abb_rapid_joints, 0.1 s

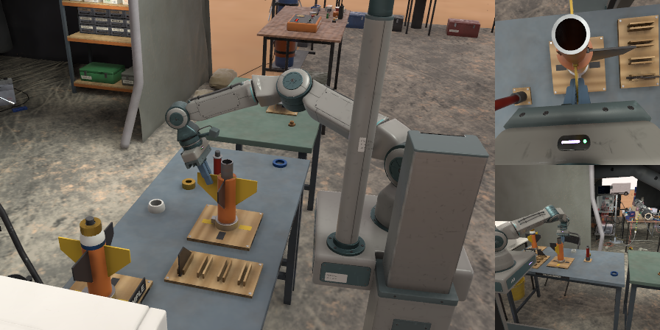R joints -50 73 52 58 -49 94 -170, 263 549 930, -4 -41 -91, -100 9 0, 3. Torso joints 598. Base. Camera -1035 263 1685, 88 11 -47, 14 -99 3
MoveAbsJ [-50.0,73.5,52.3,58.2,-49.2,93.5,-169.6], vmax, fine, tool0;
g_MoveTo 3.0;
Set_torso [597.8];
Set_base [0.0,0.0,0.0];

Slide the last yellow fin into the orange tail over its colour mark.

MoveAbsJ [-50.1,73.6,52.2,58.1,-49.3,93.5,-169.6], vmax, fine, tool0;
g_MoveTo 32.0;
Set_base [0.1,0.0,0.0];
